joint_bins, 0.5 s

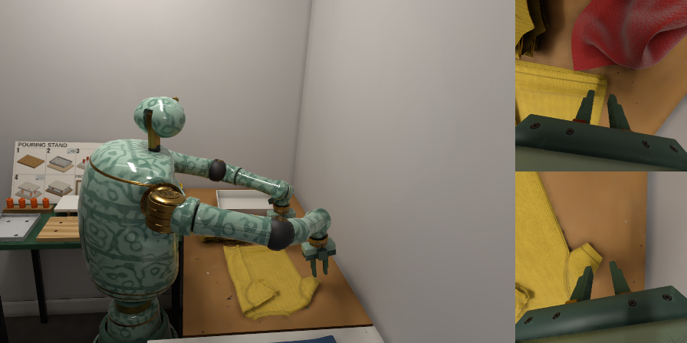R joints 91 27 -98 68 -125 84 -62, 626 -205 55, 16 -3 -99, 97 -15 17, 31. L joints 82 11 -82 59 103 -98 -21, 598 68 50, 5 -4 -100, 98 -17 6, 25. Torso joints 298. Base. Camera -102 -1266 878, 37 86 -34, 93 -37 7

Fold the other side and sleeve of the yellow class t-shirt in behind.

127 125 128 122 128 127 125 71 127 128 128 128 124 131 127 58 128 128 128 128
